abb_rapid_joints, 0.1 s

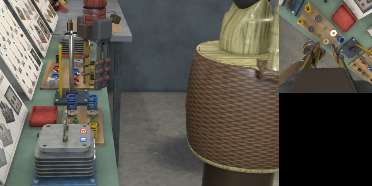R joints -23 12 30 107 0 31 -32, 471 192 125, 0 0 -100, 83 -56 0, 43. Torso joints 251. Camera 225 1397 534, 9 -94 -34, -99 -11 5
MoveAbsJ [-23.4,12.2,29.9,107.0,0.1,30.6,-32.4], vmax, fine, tool0;
g_MoveTo 43.4;
Set_torso [250.6];

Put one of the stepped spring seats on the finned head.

MoveAbsJ [-23.0,14.8,31.8,106.2,-0.4,26.6,-34.4], vmax, fine, tool0;
